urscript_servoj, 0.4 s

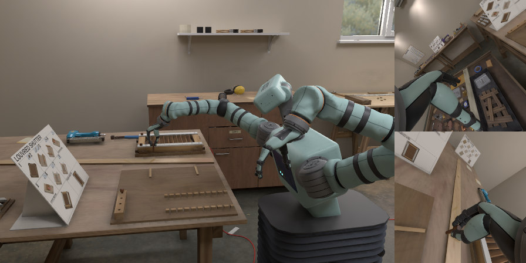R joints 110 87 -81 89 98 -88 90, 654 -420 930, 1 0 -100, 83 -55 1, 6, tips 12 29 104, 21 46 105, 6 51 105. L joints 85 147 -26 125 153 -98 73, 342 373 1102, 0 -1 -100, -94 -34 0, 81, tips 13 10 103, 18 -89 104, 3 -90 105. Torso joints 100. Base. Camera 650 1152 1441, -13 -95 -28, -99 14 0
servoj([1.9164, 1.5146, -1.4224, 1.5450, 1.7062, -1.5331, 1.5625]) # right
rq_move(235) # right
set_thumb([0.012, 0.029, 0.104]) # right
set_index([0.021, 0.046, 0.105]) # right
set_middle([0.006, 0.051, 0.105]) # right
servoj([1.4919, 2.5652, -0.4535, 2.1817, 2.6666, -1.7106, 1.2684]) # left
rq_move(0) # left
set_thumb([0.013, 0.010, 0.103]) # left
set_index([0.018, -0.089, 0.104]) # left
set_middle([0.003, -0.090, 0.105]) # left
set_torso([0.100])
set_base([0.000, 0.000, 0.0000])

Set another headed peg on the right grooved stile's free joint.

servoj([1.8586, 1.7542, -1.4267, 1.5894, 1.7304, -1.5845, 1.6361]) # right
rq_move(255) # right
set_thumb([0.015, 0.047, 0.097]) # right
set_index([0.018, 0.038, 0.102]) # right
set_middle([0.005, 0.040, 0.099]) # right
servoj([1.4903, 2.5645, -0.4523, 2.1813, 2.6652, -1.7105, 1.2690]) # left
set_base([0.000, 0.000, -0.0003])
